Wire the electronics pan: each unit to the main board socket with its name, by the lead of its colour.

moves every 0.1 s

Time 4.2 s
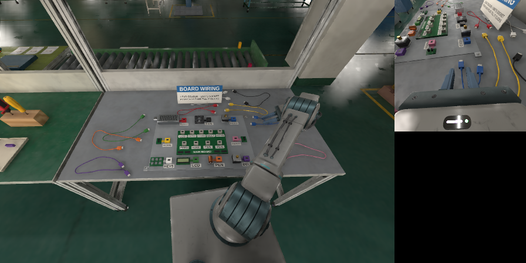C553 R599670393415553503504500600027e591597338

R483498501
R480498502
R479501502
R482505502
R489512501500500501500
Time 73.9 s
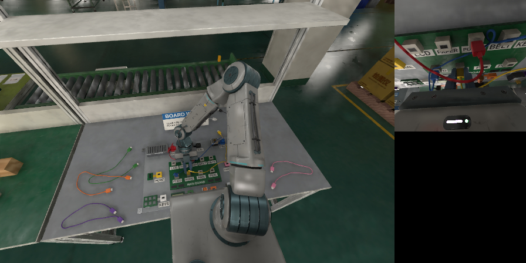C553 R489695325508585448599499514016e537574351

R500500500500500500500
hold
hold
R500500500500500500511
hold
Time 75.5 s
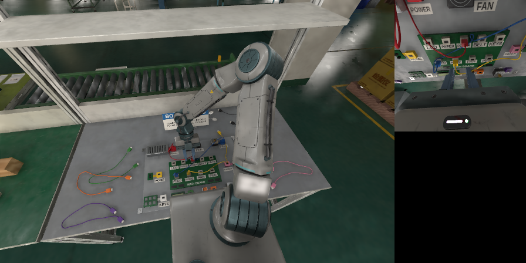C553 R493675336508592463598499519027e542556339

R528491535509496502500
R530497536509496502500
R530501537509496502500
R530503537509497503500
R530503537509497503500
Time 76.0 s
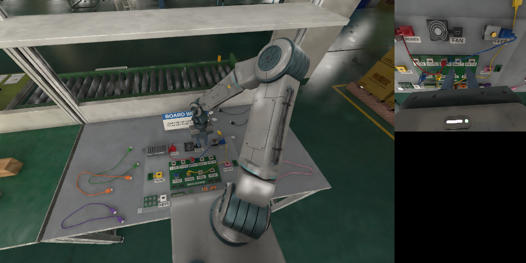C553 R510674356505598479597500526027e553552333

R530502536510496503500
R530502536510496503500
R530502536509497503500
R530503537509497503500
R530505537510496503500
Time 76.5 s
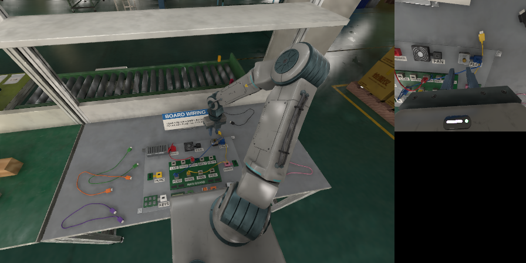C553 R525675374501600495595500532027e563553330

R529508536510496503500
R527513533509497503500
R524520529509497504500
R518525522509497504500
R510526513509496504500
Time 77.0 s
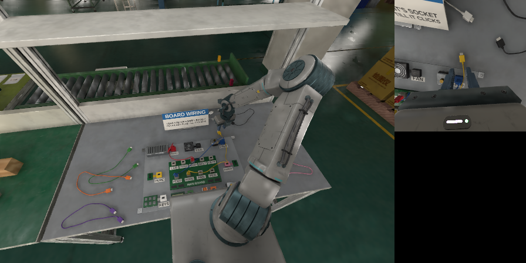C553 R539686391494599514592500539027e573561332

R504524506509496504500
R502518502510497504500
R501512500509497504500
R499507499508497503500
R500504499505498503500
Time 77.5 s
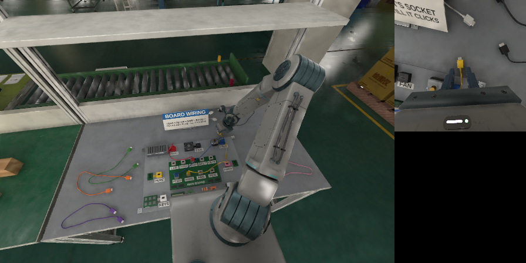C553 R540693392487595528590500544027e569562335

R499501500503499502500
hold
hold
hold
hold
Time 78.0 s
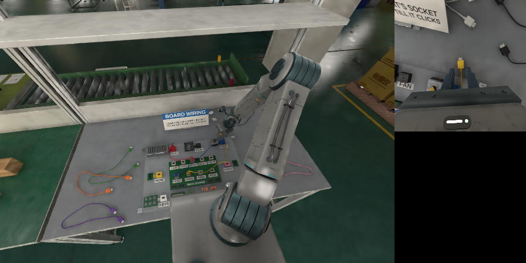C553 R540693392485594531589500545027e566561336

R499503503
R497507507
R497511508
R498513508
R498512505500501500500
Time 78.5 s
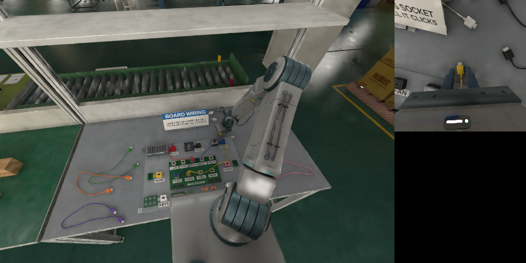C553 R539698395485594530589500545027e564565339

R499509503
R499505502
R500503501
hold
hold
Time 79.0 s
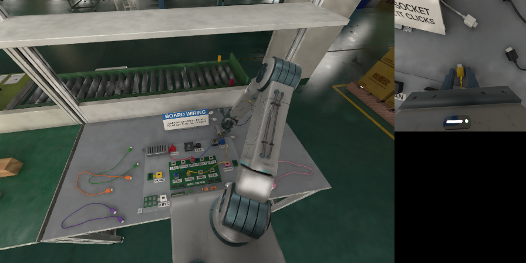C553 R539701396485594531590500544027e560566342

hold
R500500500500500500473
R500500500
hold
hold
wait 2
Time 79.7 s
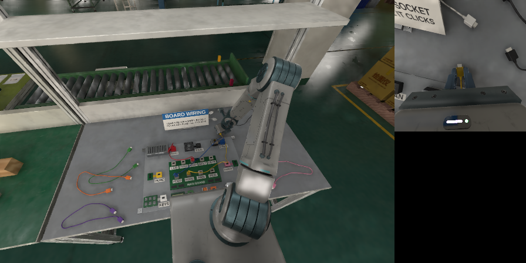C553 R539701396485594531590500544016e560566342

R500496500
R500493500500498500500
R500491500500495500500
R499491500500492500500
R497492501500488500500
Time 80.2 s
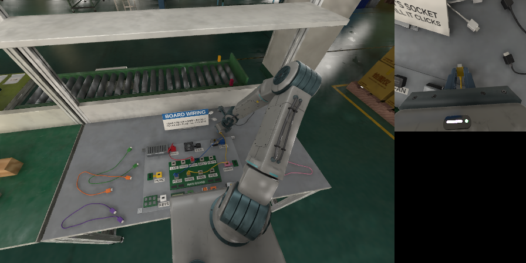C553 R538697396483594529585499552016e572568338

R496492503500485501500
R496493504500484501500
R495495503500484501500
R492496504500484500500
R492497504500484500500
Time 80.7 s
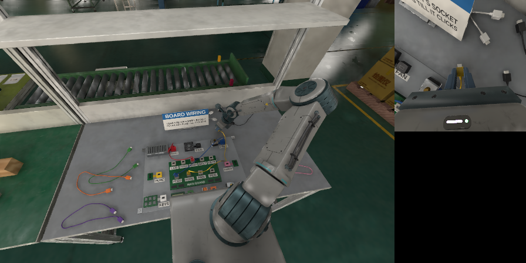C553 R535694398475594522566500575016e589578333

R493499505500484500500
R493501505500484501500
R492502505500484500500
R493503504500484500500
R494504504501484500500
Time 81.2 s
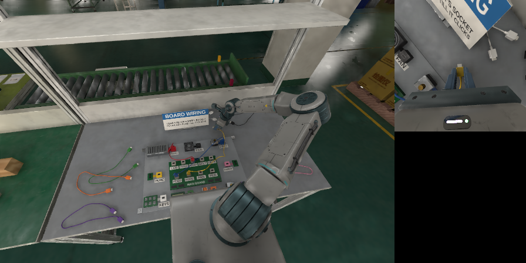C553 R532694400469594514543500590016e594590334

R495506503501485500500
R496507502500487500500
R497508502500491500500
R498508501500495500500
R500508501
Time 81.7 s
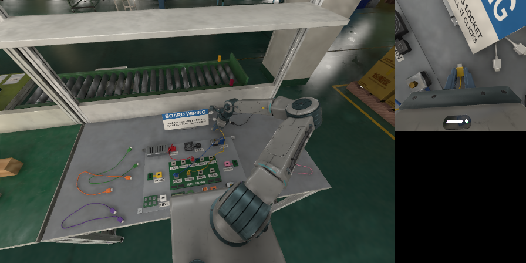C553 R530699402467594508523500597016e595598336

R500507500500499500500
R500505500500499500510
R500503500500500500505
R500501500500500501500
R500501499501500507500
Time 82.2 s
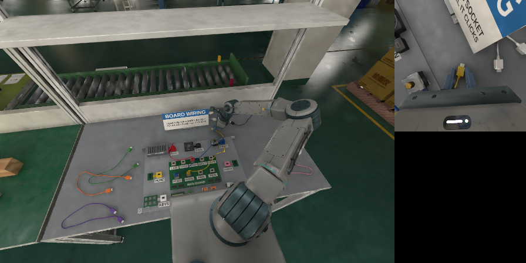C553 R530701402466594508522500597022e595600336

R500501500503500513497
R500501500503500515500
R500499500503500516500
R499498500504500516500
R499498500504500516500
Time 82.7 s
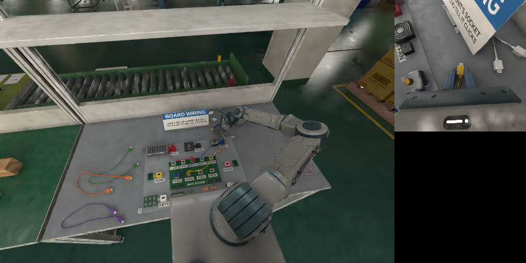C553 R530700402443581513522500597019e607617326

R498499501504500516500
R499499501503501516503
R499498501503501516500
R499498500504500515500
R499500500503500512500
